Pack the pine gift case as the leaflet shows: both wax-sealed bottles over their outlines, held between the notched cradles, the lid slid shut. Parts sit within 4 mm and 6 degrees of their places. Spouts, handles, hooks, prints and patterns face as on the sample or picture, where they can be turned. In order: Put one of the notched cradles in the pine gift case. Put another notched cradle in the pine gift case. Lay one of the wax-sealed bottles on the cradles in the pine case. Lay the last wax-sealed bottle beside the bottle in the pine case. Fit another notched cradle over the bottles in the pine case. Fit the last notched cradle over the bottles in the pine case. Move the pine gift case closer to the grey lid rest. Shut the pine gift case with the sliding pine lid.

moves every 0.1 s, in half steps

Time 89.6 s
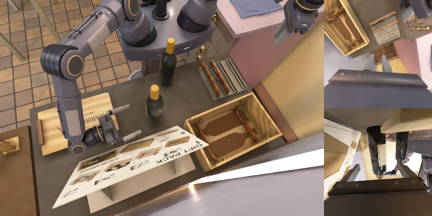C566 R481680321590500544456500590110e433617341 L604622371500600500515500599022e599552449

R501496504 L501498504
R501496504
hold
L501500504
hold
R503498503
R510500507
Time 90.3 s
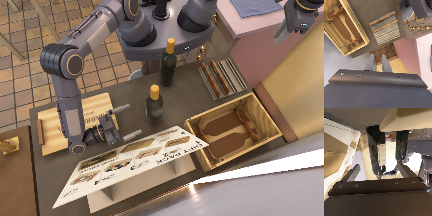C566 R481680321590500544456500590110e433616341 L604622371500600500515500599022e599552449

R522500512
R541498519500498500500
R558498529
R566500533
R564500534
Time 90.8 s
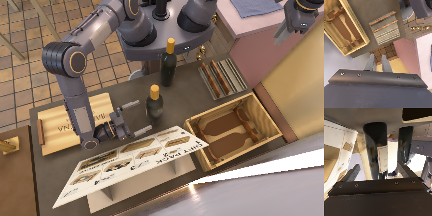C566 R493680327589500545455499589110e437613340 L604622371500600500515500599022e599552449

R550498527
R538498522
R525500516
R520500513
R510498507
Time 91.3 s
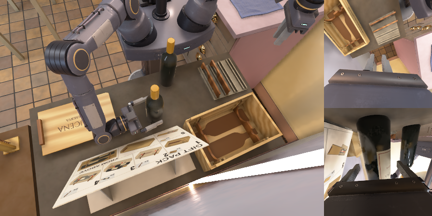C566 R502681332589500545455500589110e440610340 L604622371500600500515500599022e599552449

hold
hold
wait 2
R501498502500500500460
R501498502500500500460
R501498502500500500460
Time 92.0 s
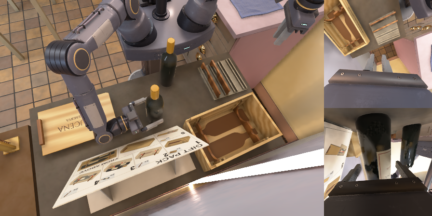C566 R503680332589500545455499589096e440610340 L604622371500600500515500599022e599552449

R501500502500500500460
R501500502500500500460
R501498502498500501460
R499498502498500501490
R499498502500500500490
R501498502500500500490
